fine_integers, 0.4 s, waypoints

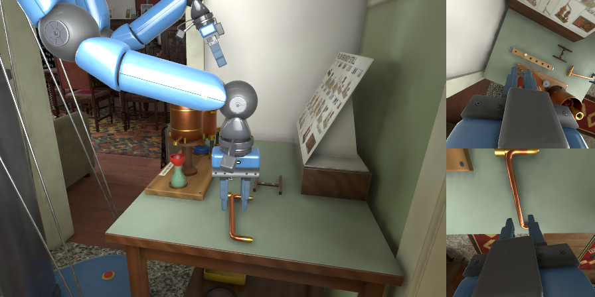R 535 -252 843, 1 2 -100, 100 -6 1, 32. L 526 213 1100, 42 0 -91, 0 -100 0, 17. Base. Camera 473 -802 1176, 6 93 -35, 100 -6 2
53497,-25218,84260,-22872,-21437,-240,3156,52619,21327,109976,30655,-22,6784,1729,0,0,0

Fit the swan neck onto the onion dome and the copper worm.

53264,-25171,79408,-22871,-21436,-238,3156,52610,21305,110001,30656,-22,6785,1729,-1,-1,-2
